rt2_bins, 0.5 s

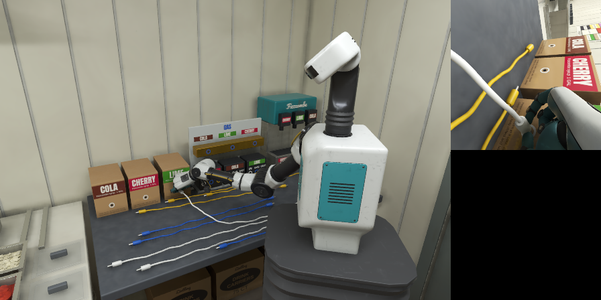R 620 -501 47, 39 -53 -75, 80 59 -1, 1, tips 13 36 105, 20 60 107, 6 45 63, -10 43 55, -22 42 50. Base. Camera 134 723 753, 19 -92 -35, -98 -20 0

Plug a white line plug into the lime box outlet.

0 118 139 128 129 127 128 255 129 125 130 127 131 130 128 128 128 128 128 128 128 128 128 128 128 128
